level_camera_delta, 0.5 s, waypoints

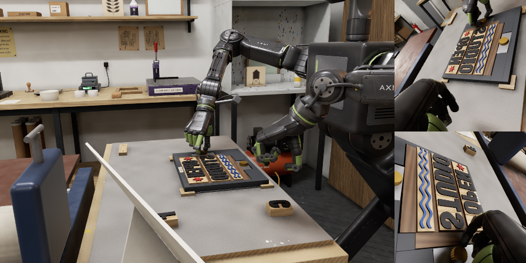R 11 354 1043, 0 100 0, -42 0 -91, 10, tips 18 29 107, 19 64 108, 6 45 63, -10 42 56, -22 42 51. L 172 280 708, 0 100 0, 82 0 -57, 21, tips 16 -22 107, 17 -71 108, 6 -44 74, -10 -40 66, -21 -39 59. Base. Camera 386, 0 26 97, 100 2 0

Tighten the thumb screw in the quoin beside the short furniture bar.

R501502501500569500490t500507496i501489495m500500500r500500500l500500500 L499499501500500500501t500500500m500500499r500500499l500500500 B500500500
